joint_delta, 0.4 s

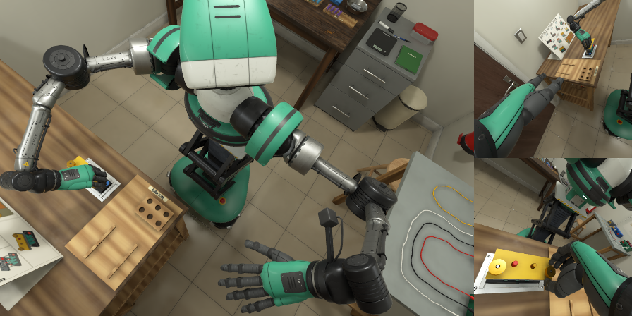R joints 103 34 -107 69 -49 102 55, 480 -180 955, -1 1 -100, -93 36 1, 29, tips 15 25 124, 21 68 125, 4 69 125, -12 69 122, -28 71 109. L joints 51 96 -7 101 125 -99 -12, 342 388 1222, -17 -9 -98, -79 61 8, 49, tips 69 -87 87, 34 -146 93, 6 -157 98, -23 -147 95, -49 -123 82. Torso joints 260. Base. Camera 439 268 1798, -39 -15 -91, -62 77 14

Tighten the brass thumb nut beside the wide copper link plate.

R498492499495494508483493t500504500i500496500m500496500r500494500l500495500 L500500499500500500500501t500499500m499500500r500499498l501499501 B500500500
